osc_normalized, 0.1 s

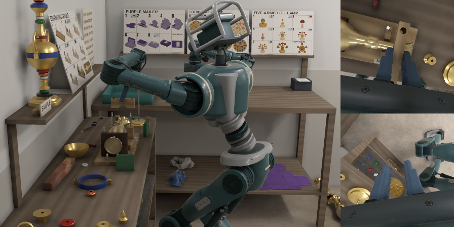R 321 -320 952, -2 0 -100, -100 0 2, 23. L 445 142 955, 29 18 -94, 51 -86 0, 15. Base. Camera -806 1755 1420, 51 -82 -25, -85 -53 1

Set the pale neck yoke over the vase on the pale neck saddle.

[0.000, 0.000, 0.000, 0.000, 0.000, 0.000, 0.58, -0.012, 0.032, -0.018, -0.004, 0.004, -0.003, 0.99, 0.000, 0.000, 0.000]
